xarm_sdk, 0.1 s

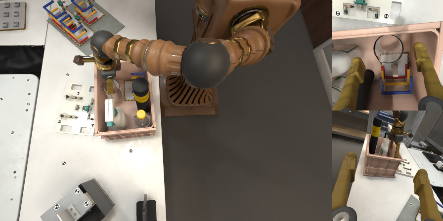R 407 -85 303, 15 98 -12, 99 -15 3, 100. L 532 272 161, 18 3 -98, 23 -97 1, 86. Camera 381 576 786, -11 -26 -96, -99 6 9
right.set_servo_cartesian([407.2, -85.2, 302.6, 164.1, -82.7, 97.2])
right.set_gripper_position(850)
left.set_servo_cartesian([531.7, 271.6, 161.0, 179.5, -10.5, 13.3])
left.set_gripper_position(734)

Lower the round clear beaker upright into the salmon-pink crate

right.set_servo_cartesian([407.1, -84.9, 302.6, 164.0, -82.6, 97.2])
left.set_servo_cartesian([526.2, 258.6, 217.2, 179.0, -14.8, 8.5])
